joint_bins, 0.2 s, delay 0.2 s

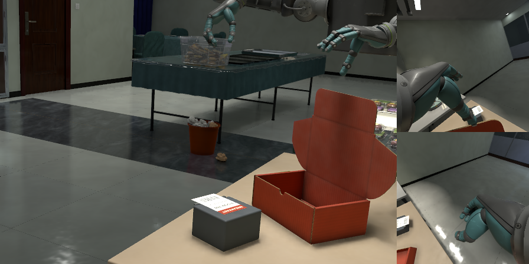R joints -11 96 19 129 67 -79 118, 482 -380 1236, 31 35 -88, 45 -88 -19, 35, tips 15 22 124, 21 71 126, 4 72 125, -12 72 122. L joints 30 14 -25 111 35 -56 13, 599 3 1218, 36 -52 -78, -74 35 -58, 96, tips 15 12 123, 21 -106 124, 4 -106 125, -13 -107 122. Torso joints 489. Base. Camera 1937 329 1312, -86 -46 -23, -48 88 6

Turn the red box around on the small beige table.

122 102 141 131 118 136 92 92 128 128 128 128 128 128 128 128 128 128 128 128 128 128 128 128 128 128 128 255 128 128 128 128 128 128 128 128 128 128 128 128 128 128 128 128
